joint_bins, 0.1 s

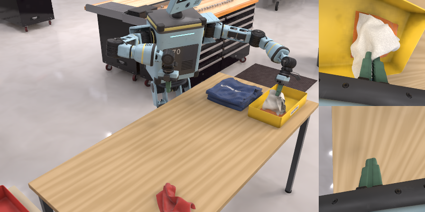R joints 117 50 -106 113 -81 83 -79, 416 -233 240, -1 0 -100, 63 77 -1, 0. L joints 88 57 -90 57 -66 68 19, 555 466 123, 17 -37 -91, 39 -82 41, 4. Torso joints 504. Base. Camera 1980 -907 1138, -80 31 -51, 38 93 -2

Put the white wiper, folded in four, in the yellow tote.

128 128 128 128 128 128 128 0 125 129 129 124 130 128 123 14 128 128 128 128
